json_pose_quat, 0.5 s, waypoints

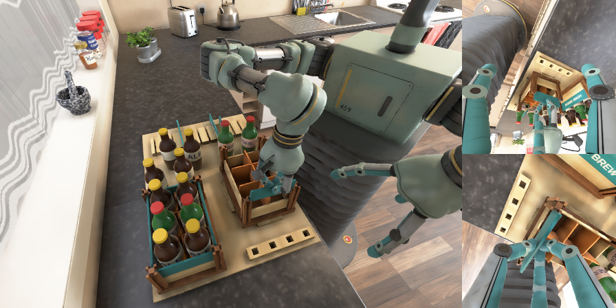R 455 -21 158, 6 -1 -100, -40 -92 -1, 0, tips 0 -12 146, 5 4 145, -4 4 145. L 409 166 242, 3 -34 -94, 83 53 -17, 142, tips 0 82 147, 71 -41 147, -71 -40 147. Base. Camera 743 155 607, -45 -53 -72, -75 66 -2
{"right": {"position": [0.455, -0.021, 0.158], "rotation": [0.001, 0.979, -0.202, 0.030], "gripper": 0.000, "thumb": [0.000, -0.012, 0.146], "index": [0.005, 0.004, 0.145], "middle": [-0.004, 0.004, 0.145]}, "left": {"position": [0.409, 0.166, 0.242], "rotation": [0.092, 0.461, 0.871, -0.145], "gripper": 0.142, "thumb": [0.000, 0.082, 0.147], "index": [0.071, -0.041, 0.147], "middle": [-0.071, -0.040, 0.147]}, "base": [0.000, 0.000, 0.000]}

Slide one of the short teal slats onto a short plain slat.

{"right": {"position": [0.458, -0.021, 0.116], "rotation": [-0.002, 0.979, -0.203, 0.004], "gripper": 0.034, "thumb": [0.000, 0.016, 0.128], "index": [-0.025, -0.014, 0.116], "middle": [0.026, -0.015, 0.116]}, "left": {"position": [0.410, 0.165, 0.242], "rotation": [0.092, 0.461, 0.871, -0.144], "middle": [-0.071, -0.041, 0.147]}}
